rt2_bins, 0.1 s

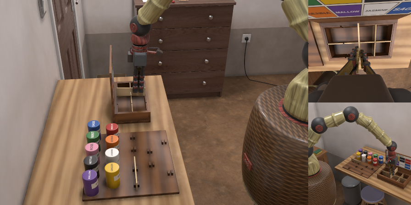R 508 -478 89, 6 -1 -100, -4 -100 1, 3. Base. Camera 623 752 809, -12 -83 -54, -99 15 0

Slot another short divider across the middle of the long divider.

0 128 128 127 129 130 128 255 128 128 128
